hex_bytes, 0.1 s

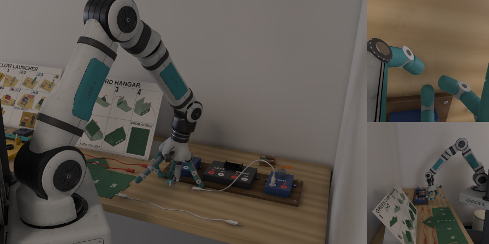R -39 588 1111, -25 97 -2, -35 -7 93, 26, tips 0 -21 132, 112 -36 130, 13 17 132, -13 17 132, -110 -36 132. Base. Camera 617, 1 33 94, 100 -3 0

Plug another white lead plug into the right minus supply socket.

80F7EE803800800800D57800800800800800800800800800800800800800800800800800800
